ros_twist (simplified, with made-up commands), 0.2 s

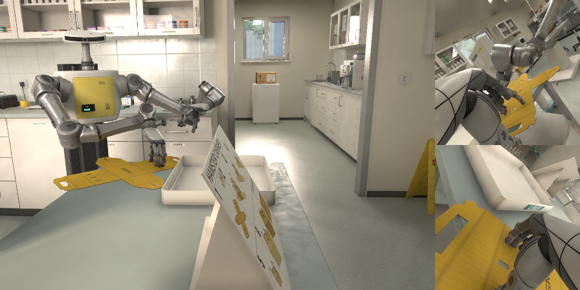R 681 45 835, 1 -14 -99, 99 -11 3, 81, tips 11 1 134, 24 97 135, 6 99 135, -11 99 131. L 592 269 949, 6 -47 -88, -11 88 -47, 69, tips 12 -8 134, 25 -93 135, 6 -94 135, -11 -94 131. Base. Camera 1968 -654 1236, -76 61 -22, 63 78 -2

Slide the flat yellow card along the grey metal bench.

right_twist: {linear: {x: -0.001, y: 0.001, z: 0.055}, angular: {x: 0.00, y: 0.00, z: 0.00}}
right_gripper: {position: 0.073}
right_thumb: {thumb_x: 0.005, thumb_y: 0.015, thumb_z: 0.000}
right_index: {index_x: 0.000, index_y: -0.025, index_z: 0.000}
right_middle: {middle_x: -0.002, middle_y: -0.026, middle_z: -0.004}
right_ring: {ring_x: 0.000, ring_y: -0.025, ring_z: 0.000}
left_twist: {linear: {x: 0.002, y: 0.001, z: -0.001}, angular: {x: 0.00, y: 0.00, z: 0.00}}
left_gripper: {position: 0.069}
left_thumb: {thumb_x: 0.000, thumb_y: 0.000, thumb_z: 0.000}
left_index: {index_x: 0.000, index_y: 0.000, index_z: 0.000}
left_middle: {middle_x: 0.000, middle_y: 0.000, middle_z: 0.000}
left_ring: {ring_x: 0.000, ring_y: 0.000, ring_z: 0.000}
cmd_vel: {linear: {x: 0.000, y: 0.000}, angular: {z: 0.00}}
